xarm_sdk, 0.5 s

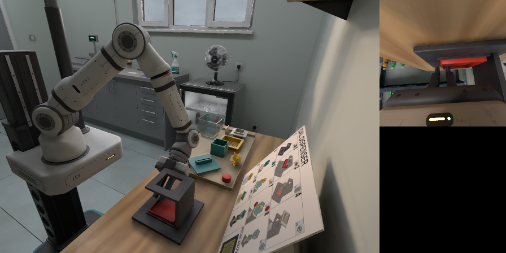R 500 27 858, 0 -82 -57, 100 1 0, 14. Base. Camera 791 -349 1322, -42 81 -42, 88 47 4
arm.set_servo_cartesian([499.6, 26.9, 858.3, -179.6, 55.5, 90.8])
arm.set_gripper_position(107)
base.move(0.0, 0.0, 0.0)

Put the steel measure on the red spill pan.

arm.set_servo_cartesian([494.4, 99.0, 896.0, -179.7, 55.5, 92.3])
arm.set_gripper_position(200)
base.move(0.1, 0.0, 0.0)
